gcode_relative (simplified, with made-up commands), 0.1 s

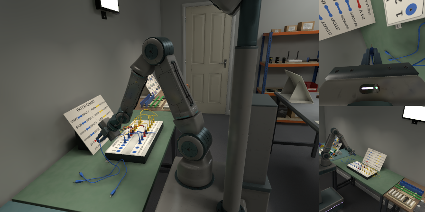R 565 -87 162, 73 -2 -68, -67 16 -72, 11. Base. Camera -12 678 639, 28 -90 -32, -96 -28 -5

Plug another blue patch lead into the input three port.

G91 G1 X-5.6 Y-12.6 Z1.1 A4.8 B1.2 C-5.3 S0.0
